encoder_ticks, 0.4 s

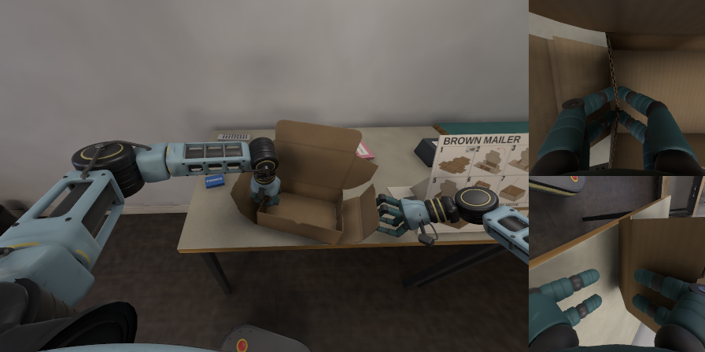R joints 57 61 -70 83 129 -66 -86, 498 -213 58, 1 79 -62, 1 62 79, 38, tips 19 -27 112, 19 27 112, -19 27 111, -19 -27 112. L joints 80 35 -91 99 -108 80 -25, 501 108 45, 17 -1 -99, -2 -100 0, 0, tips 19 6 131, 19 -7 130, -19 -7 129, -19 6 129. Torso joints 632. Base. Camera 131 18 553, 67 18 -72, 25 -97 0
2692,2741,1253,2990,3513,1295,1072,38,19,-27,112,19,27,112,-19,27,111,-19,-27,112,2958,2451,1009,3179,817,2955,1761,0,19,6,131,19,-7,130,-19,-7,129,-19,6,129,632,0,0,2048

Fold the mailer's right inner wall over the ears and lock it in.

2732,2694,1233,3073,3454,1363,1203,39,19,-28,112,19,27,112,-19,27,112,-19,-28,112,2954,2449,1006,3173,815,2952,1759,0,19,-8,124,19,9,122,-19,9,120,-19,-10,120,631,0,0,2048
